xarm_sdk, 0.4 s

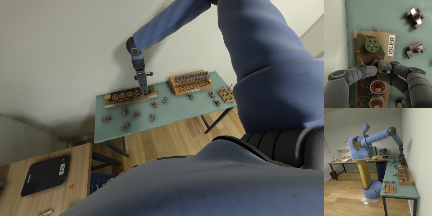R 743 -48 869, 0 -1 -100, -100 0 0, 1, tips 0 -14 158, 15 10 160, -15 10 159. Base. Head -16 57. Camera 125 -23 1532, 52 -15 -84, -27 -96 0
arm.set_servo_cartesian([743.4, -48.4, 868.5, -179.9, -0.3, -89.8])
arm.set_gripper_position(7)
arm.move_thumb(0.0, -13.7, 158.2)
arm.move_index(15.2, 10.1, 159.9)
arm.move_middle(-15.2, 10.2, 159.3)
base.move(0.0, 0.0, 0.0)
head.move(-15.9, 57.0)

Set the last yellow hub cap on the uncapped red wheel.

arm.set_servo_cartesian([741.9, -47.7, 877.6, -179.8, -0.3, -89.8])
arm.set_gripper_position(73)
arm.move_thumb(0.0, -18.2, 158.1)
arm.move_index(15.2, 17.2, 159.8)
arm.move_middle(-15.2, 16.9, 160.3)
